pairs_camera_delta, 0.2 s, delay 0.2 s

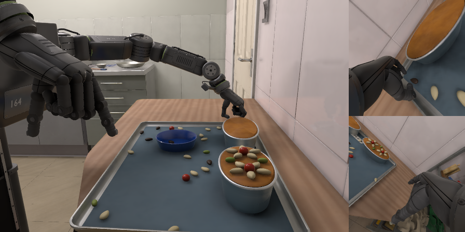R -126 16 340, 3 96 28, 100 -1 -7, 61, tips 12 -11 103, 13 89 104, 5 36 62, -8 33 55, -18 33 50. L 221 15 1038, 1 96 28, -87 -13 47, 16, tips 14 -19 90, 14 -59 91, 5 -37 62, -8 -33 55, -18 -33 50. Base. Camera 1273, -2 -96 -28

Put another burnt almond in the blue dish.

R: position x=-1 y=+0 z=+0 thumb thumb_x=+0 thumb_y=+0 thumb_z=+0 index index_x=+0 index_y=-1 index_z=+0 middle middle_x=+0 middle_y=+0 middle_z=+0 little little_x=+0 little_y=+0 little_z=+0 | L: position x=+4 y=+10 z=+4 rotation rx=-0.2 ry=+0.5 rz=-0.5 grip=-1 thumb thumb_x=+0 thumb_y=+0 thumb_z=+0 index index_x=+0 index_y=+0 index_z=+0 middle middle_x=+0 middle_y=+1 middle_z=+0 ring ring_x=-1 ring_y=+0 ring_z=+0 little little_x=+0 little_y=+0 little_z=+0 | base forward=+0 left=+0 turn_left=+0.0
